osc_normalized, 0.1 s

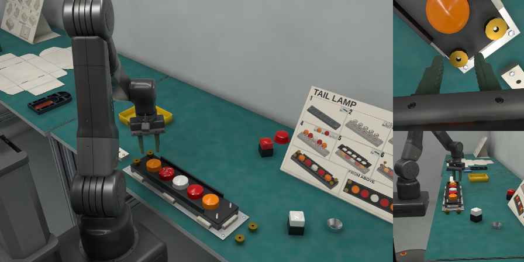R 372 174 73, 0 0 -100, -79 61 0, 40. Base. Camera -335 -735 902, 60 58 -55, 69 -73 -2

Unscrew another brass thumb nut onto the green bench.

[-0.003, 0.000, -0.027, 0.000, 0.000, 0.000, 0.27, 0.000, 0.000, 0.000]
